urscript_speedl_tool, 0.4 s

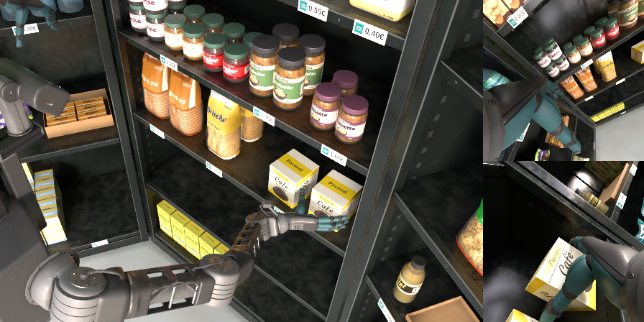R 272 1175 1010, 63 -4 78, 78 1 -63, 96, tips 19 -28 116, 25 137 104, 4 141 112, -16 139 104. L -554 711 1213, 0 100 0, -60 0 -80, 96, tips 15 12 123, 21 -106 124, 4 -106 125, -13 -107 122. Camera 2148, 1 70 71, 100 -1 0

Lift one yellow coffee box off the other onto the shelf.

speedl(in_tool([0.008, 0.004, -0.094, 0.00, 0.00, 0.00]), a=5) # right
rq_move(0) # right
set_thumb([-0.022, 0.001, -0.002]) # right
set_index([0.000, 0.000, 0.000]) # right
set_middle([0.000, 0.000, 0.000]) # right
set_ring([0.000, 0.000, 0.000]) # right
speedl(in_tool([0.000, 0.000, 0.000, 0.00, 0.00, 0.00]), a=5) # left
rq_move(0) # left
set_thumb([0.000, 0.000, 0.000]) # left
set_index([0.000, 0.000, 0.000]) # left
set_middle([0.000, 0.000, 0.000]) # left
set_ring([0.000, 0.000, 0.000]) # left
